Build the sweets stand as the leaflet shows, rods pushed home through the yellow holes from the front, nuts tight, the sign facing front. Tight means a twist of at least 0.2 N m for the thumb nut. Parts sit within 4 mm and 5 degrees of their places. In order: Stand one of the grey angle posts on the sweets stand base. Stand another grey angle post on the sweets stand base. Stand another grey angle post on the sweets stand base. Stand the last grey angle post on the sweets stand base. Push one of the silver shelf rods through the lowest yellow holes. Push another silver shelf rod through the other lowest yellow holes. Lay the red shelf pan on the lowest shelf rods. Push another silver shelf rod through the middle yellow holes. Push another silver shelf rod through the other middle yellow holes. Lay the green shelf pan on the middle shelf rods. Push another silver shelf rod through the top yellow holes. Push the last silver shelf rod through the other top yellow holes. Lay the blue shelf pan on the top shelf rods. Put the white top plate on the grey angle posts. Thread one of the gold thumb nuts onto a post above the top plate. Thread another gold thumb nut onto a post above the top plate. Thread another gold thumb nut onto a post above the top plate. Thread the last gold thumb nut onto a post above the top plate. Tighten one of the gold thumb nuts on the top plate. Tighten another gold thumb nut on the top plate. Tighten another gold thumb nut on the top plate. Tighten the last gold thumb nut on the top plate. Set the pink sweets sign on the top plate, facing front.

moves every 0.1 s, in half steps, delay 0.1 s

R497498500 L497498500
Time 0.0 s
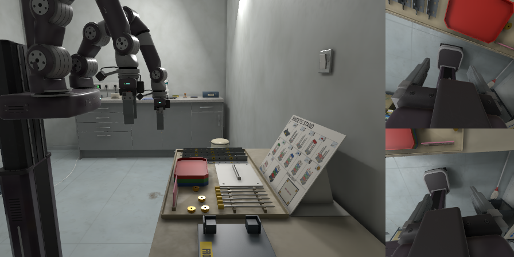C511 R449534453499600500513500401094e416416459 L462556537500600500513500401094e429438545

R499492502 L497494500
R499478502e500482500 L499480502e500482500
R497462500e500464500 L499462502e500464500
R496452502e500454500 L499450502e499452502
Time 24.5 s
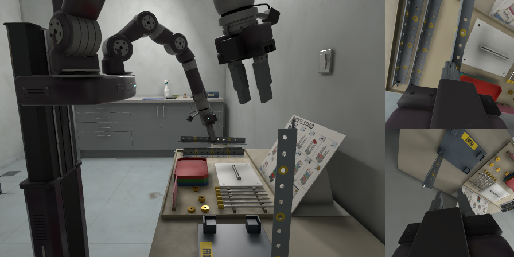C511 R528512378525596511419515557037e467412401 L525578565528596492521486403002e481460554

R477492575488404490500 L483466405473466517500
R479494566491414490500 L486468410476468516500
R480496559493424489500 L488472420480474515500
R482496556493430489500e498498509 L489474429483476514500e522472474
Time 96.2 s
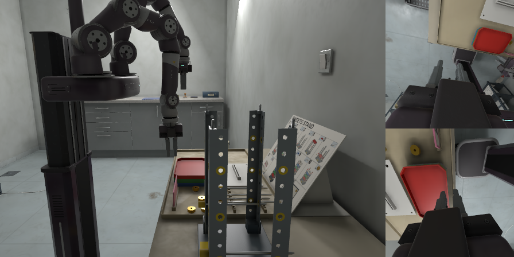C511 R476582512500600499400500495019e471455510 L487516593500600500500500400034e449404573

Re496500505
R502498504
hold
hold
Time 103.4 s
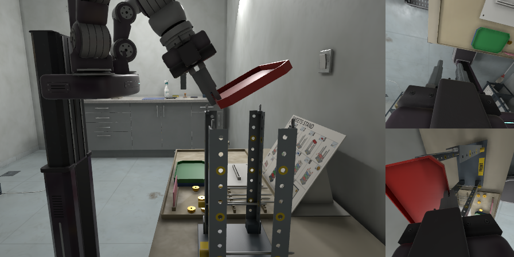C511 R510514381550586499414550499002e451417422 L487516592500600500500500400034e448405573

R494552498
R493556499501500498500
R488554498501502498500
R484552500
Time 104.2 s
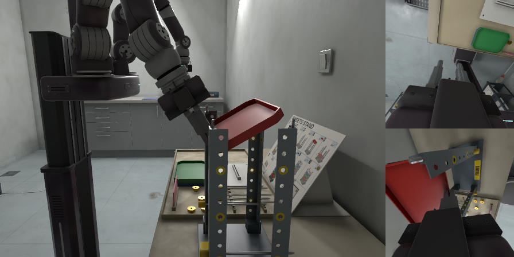C511 R507536380550587500413550501002e455430414 L487516592500600500500500400034e448404573

R499506502500500516500
R499500502
hold
hold
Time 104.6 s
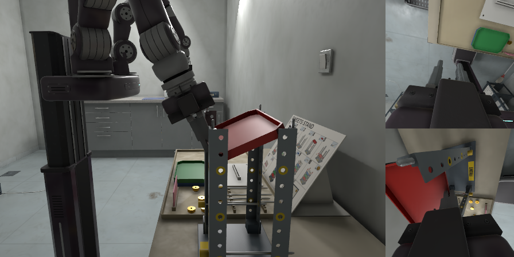C511 R508537380542591500409542501002e457430414 L487516592499600500500500400034e448404573

hold
hold
hold
R500512503501500514500
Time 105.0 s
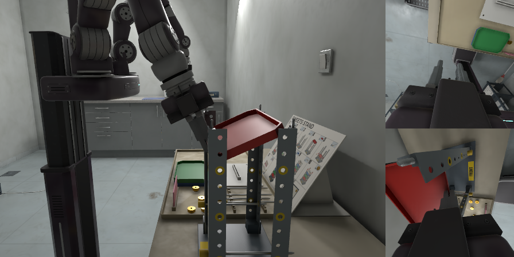C511 R507537380542591500409542501002e457430414 L487516592500600500500500400034e448404573

R499526502500500528500
R497528500498500530500
R497522500498500524500
R496520502499500523500
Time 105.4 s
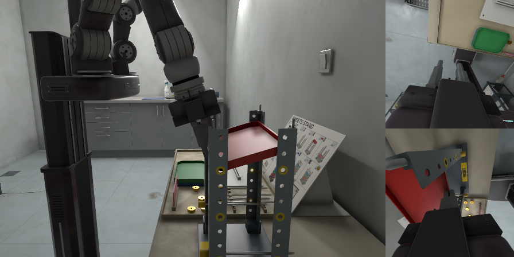C511 R507543380525597501403525501002e464433413 L487516592500600500500500400034e448404573

R496518502501500521500
R496518502501500521500
R496524502499500520500
R499540502499500517500
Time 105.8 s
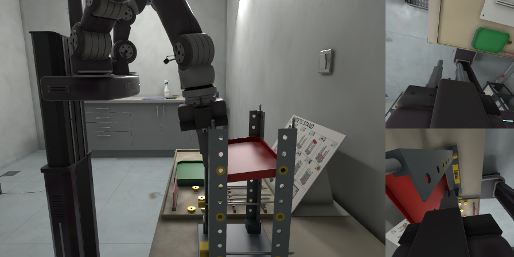C511 R507547380508600501400508501002e470439413 L487516592500600500500500400034e448404573

R499558502499500510500
R499576502499500504500
R499586502
R499590502
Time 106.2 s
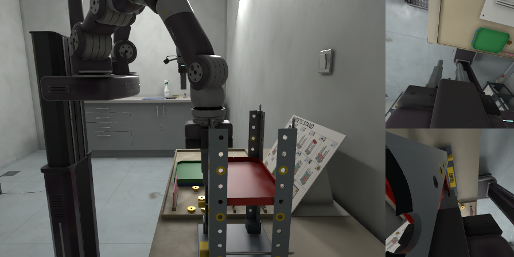C511 R507561380500600501400500501002e474452411 L487516592500600500500500400034e448404573

R499588502
R497576503
R497558503
R499538502
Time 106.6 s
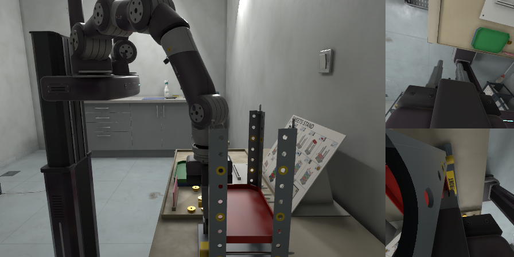C511 R506579381500600501400500501002e476467409 L487516592500600500500500400034e448404573

R499524502
hold
R499500502
hold
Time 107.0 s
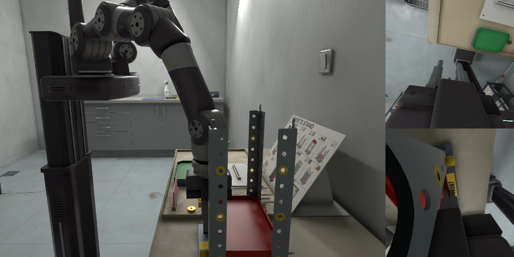C511 R507584381501600500400501501002e476470409 L487516592500600500500500400034e448404573

hold
hold
R499500502500500500514
hold
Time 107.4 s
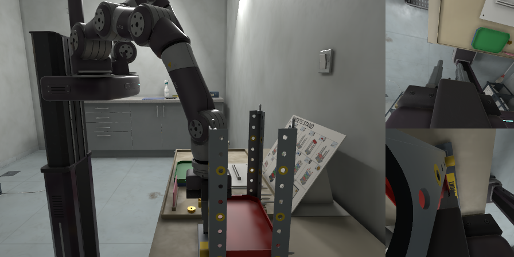C511 R507584381501600500400501501008e476470409 L487516592500600500500500400034e448404573

hold
R497496500
R496492502
R489472501
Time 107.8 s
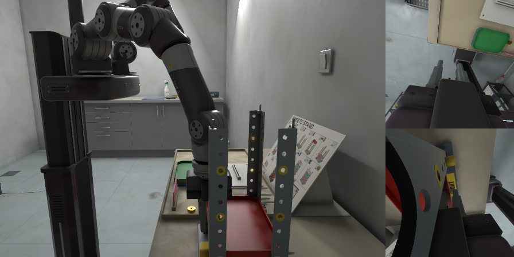C511 R506584381501600500400501501016e476470409 L487516592500600500500500400034e448404573

R476454501
R442458501
R407476503500498500510
R389486509500494500500
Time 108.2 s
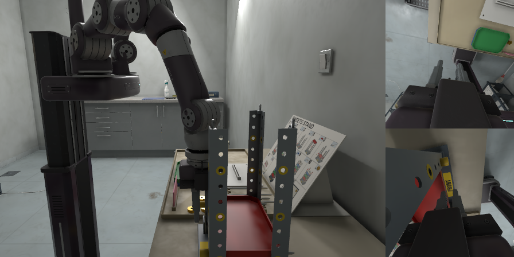C511 R498577381501600500400501500017e471459407 L487516592499600500500500400034e448404573

R393490523500488500500
R421494564499466502500
R456498606496444502500
R477498624494434501500
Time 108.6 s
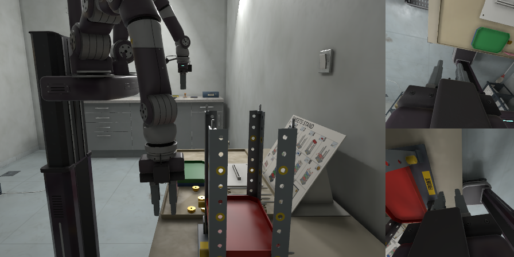C511 R480575389502600499402502483026e466450408 L487515592500600500500500400034e448404573

R484498619496436499500e502490579 Le502500501
R492500610494440498500
R501504602492444494500
R512504596492446491500
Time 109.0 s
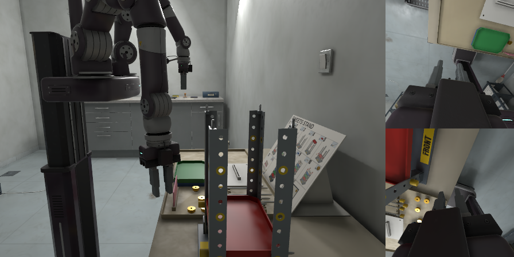C511 R478575414505600495419501441026e469449424 L487516592499600500500500400034e448404573

R516506584495454491500
R519506565495462491500
R521506554495470491500
R519504549495472491500
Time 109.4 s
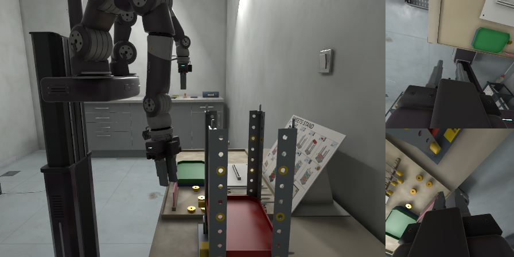C511 R481577429513599492442501419026e474450435 L487516592500600500500500400034e449404573

R519504549496472489500
R522506552496470489500
R542516571494458485500
R568530593493446481500
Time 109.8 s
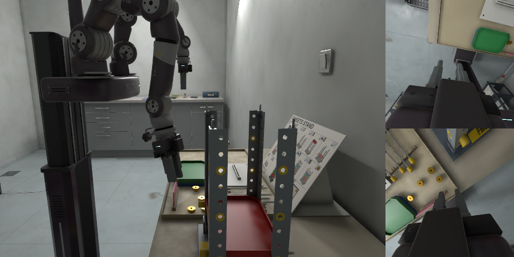C511 R486578440522597492461501408026e478454446 L487516592500600500500500400034e448404573

R592544590494448482500
R604554571499460486500
R594552550502472488500
R572542532501480490500
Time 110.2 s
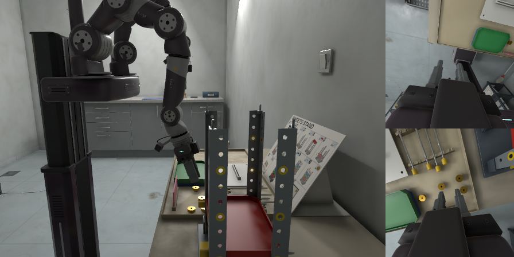C511 R506588457534594498493500400026e485466459 L487516592500600500500500400034e448404573

R541522516499488494500
hold
R500498500501500498500
hold
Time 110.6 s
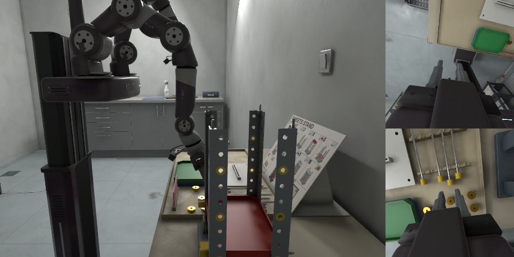C511 R513593460537593500500500400026e486470460 L487516592500600500500500400034e448404573

hold
hold
hold
hold
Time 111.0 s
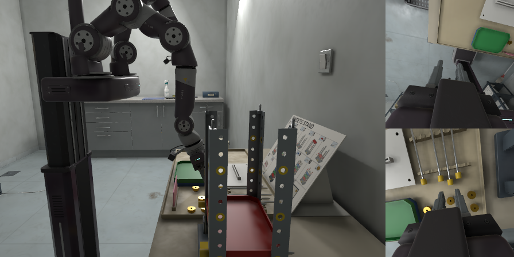C511 R513593460537593500500500400026e486470460 L487516592500600500500500400034e448404573

R500500497
hold
hold
hold
R508522499
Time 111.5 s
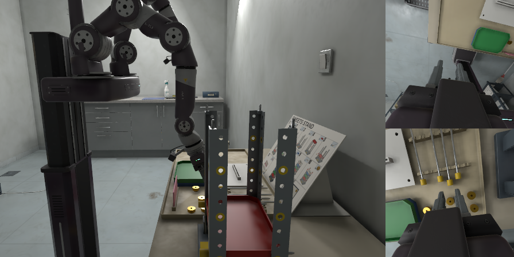C511 R513593459537593500500500400026e486470460 L487516592500600500500500400034e448404573

R518544497
R519552495
R518544497
R514534499
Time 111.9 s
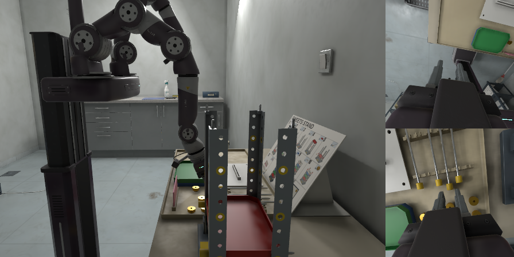C511 R517602459537593500500500400026e487480459 L487516592500600500500500400034e448404573

R508526499
hold
R498504499
hold
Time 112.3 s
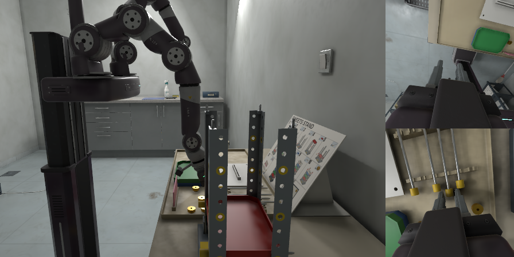C511 R519607459537593500500500400026e487484459 L487516592500600500500500400034e448404573

R498498499500500500474
hold
R497498500
hold
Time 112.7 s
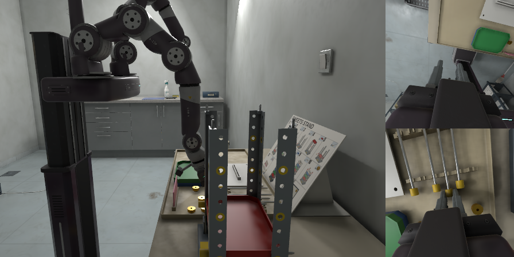C511 R519607459537593500500500400017e487484459 L487516592500600500500500400034e448404573

hold
hold
R493474499
R487446500
R475420495
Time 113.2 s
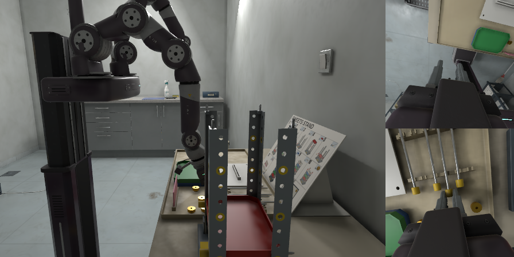C511 R518601459537593500500500400016e487479459 L487516592499600500500500400034e448404573

R461408491
R438410477
R417424462
R402438449
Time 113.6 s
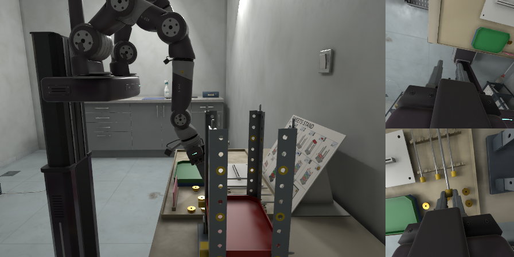C511 R506583454537593500500500400016e482460454 L487516592499600500500500400034e448404573

R394446443
R391450440
R389450439
R388450441
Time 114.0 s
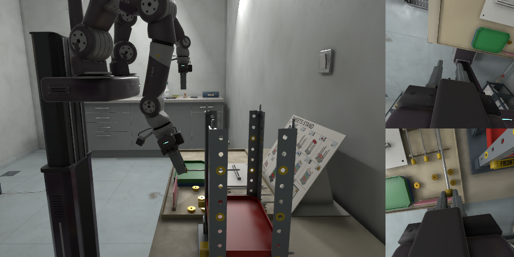C511 R484572443537593501500501400016e471450438 L487516592499600500500500400034e448404573

R388450441
R390450442
R392452439
R408458423
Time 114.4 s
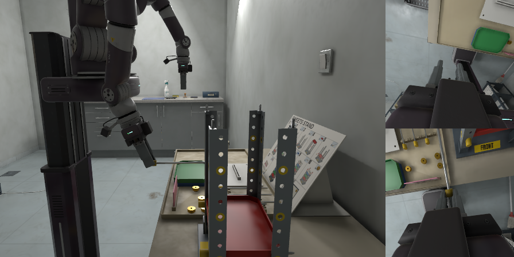C511 R462561431538592501500501400016e447440418 L487516592499600500500500400034e449404573

R432468404497500503500
R463482386
R488494373
R502500366
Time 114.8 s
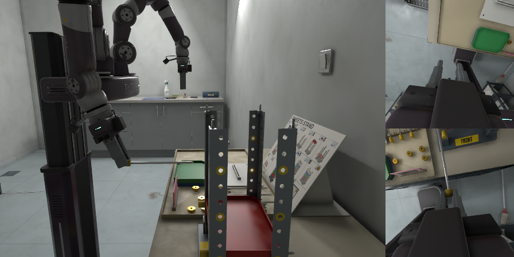C511 R453557408537593501500501400016e431434406 L487516592500600500500500400034e449404573

R506500365
R505498366
R502496369
R501496386
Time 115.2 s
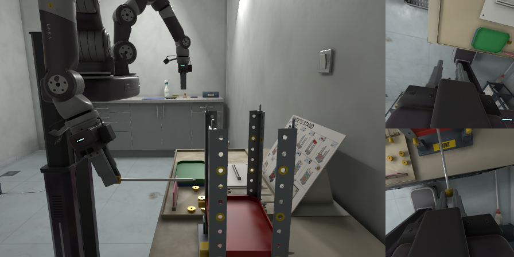C511 R454558380537593502501501400016e430436395 L487516592500600500500500400034e449404573

R502496408
R502496447
R501496483
hold
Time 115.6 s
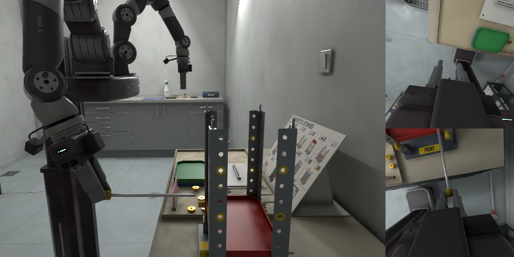C511 R454558368537593501500501400016e429439392 L487516592500600500500500400034e449404573

hold
hold
hold
hold
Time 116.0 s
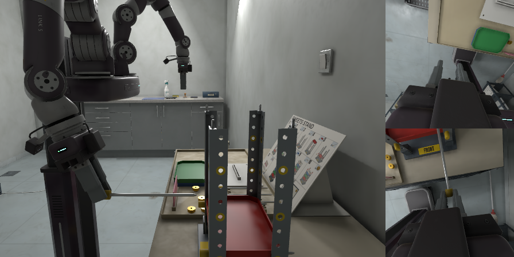C511 R454557368537593501500501400016e429439392 L487516592500600500500500400034e449404573

hold
R499496504
hold
hold
hold
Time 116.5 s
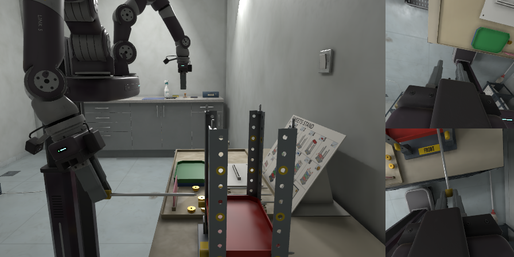C511 R454557368537593501500501400016e429438392 L487516592500600500500500400034e449404573

R506516489
R514532477
R518532478
R518518484
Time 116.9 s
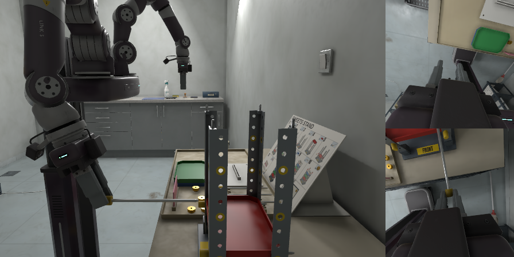C511 R456562365537593501500501400016e431444390 L487516592500600500500500400034e448404573

R519506493
R518500500
R519496503
R517498501
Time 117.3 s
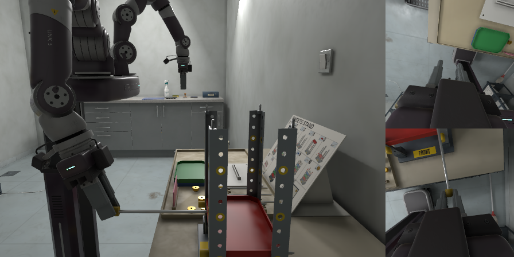C511 R460564364537593501500501400016e434446390 L487516592500600500500500400034e449404573

R510498501
hold
hold
hold
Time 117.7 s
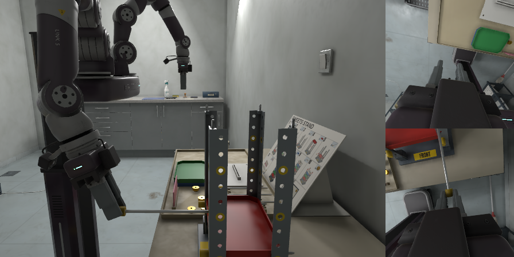C511 R462564363537593501500501400016e435446390 L487516592500600500500500400034e449404573

R530498502
R563498503
R583498504
R590498502
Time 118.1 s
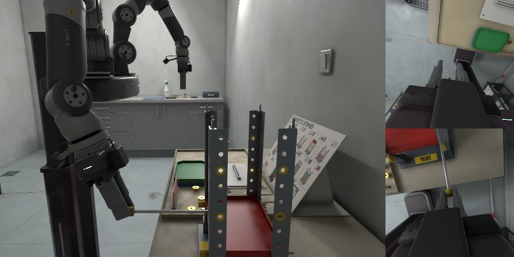C511 R470564363536593501500501400016e442447391 L487516592500600500500500400034e448404573

R591496500
R587496502500500497500
R572496500
R556496502
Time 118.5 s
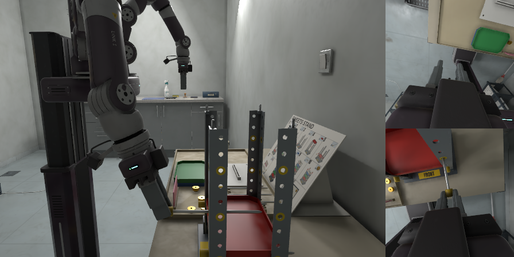C511 R489564363536593501500501400016e453450394 L487516592500600500500500400034e448404573

R537496502
R524498502
R518496500
R514496502
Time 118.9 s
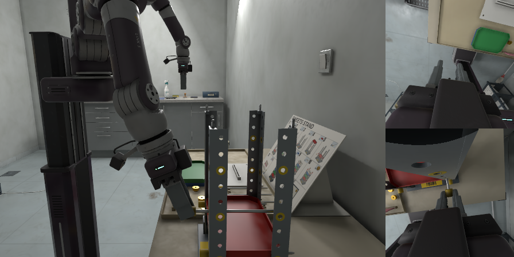C511 R497564363537593501500501400016e457452396 L487516592500600500500500400034e448404573

R509496502
hold
hold
hold
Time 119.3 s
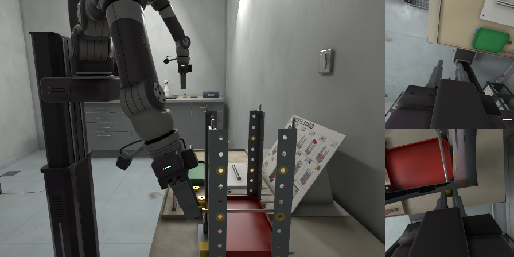C511 R498564363537593501500501400016e458452396 L487516592500600500500500400034e449404573

hold
hold
R496496502
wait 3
R507498501
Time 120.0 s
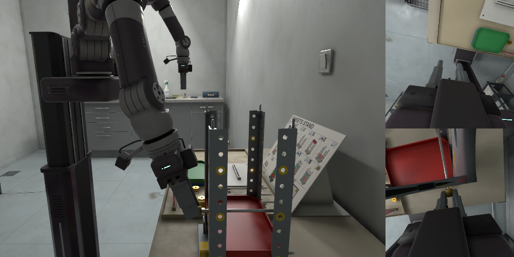C511 R498564363537593501500501400016e458452396 L487516592500600500500500400034e449404573

R517498501
R522496502
R520496504
R512496502
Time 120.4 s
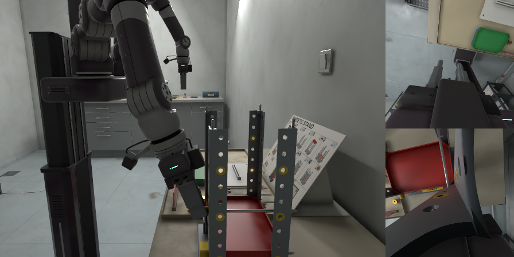C511 R502564363537593501500501400016e460453397 L487516592500600500500500400034e449404573

hold
hold
hold
R496498502
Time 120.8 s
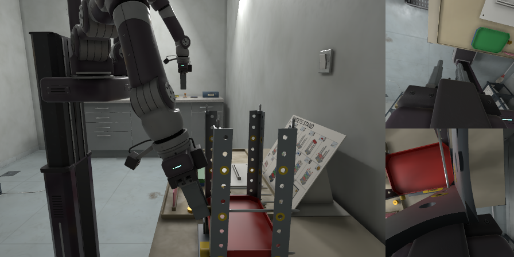C511 R503564363536593501500501400016e460454397 L487516592500600500500500400034e448404573

R493498502498500499515
R493498502
hold
hold
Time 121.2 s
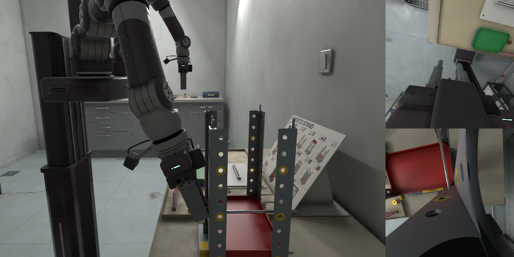C511 R502564363537593500500500400031e460453397 L487516592500600500500500400034e449404573

R493496502
R475488502
R453478503500500500495
R432472516
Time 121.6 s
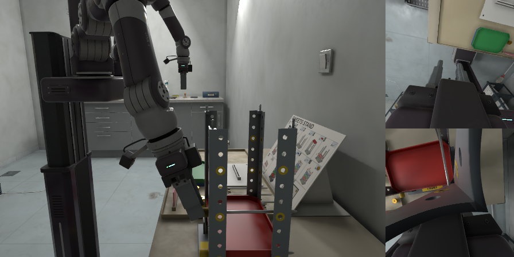C511 R497562363537593500500500400029e457450396 L487516592499600500500500400034e449404573

R425474539
R446490580
R474508619
R490518640502500501500
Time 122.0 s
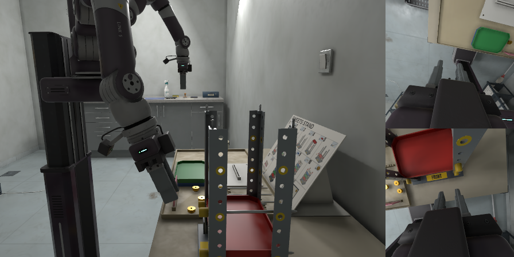C511 R487560378538593500500500400026e454441400 L487515592500600500500500400034e449404573

R495520644
R494520641
R493520640503498500500
R493520640e544514566
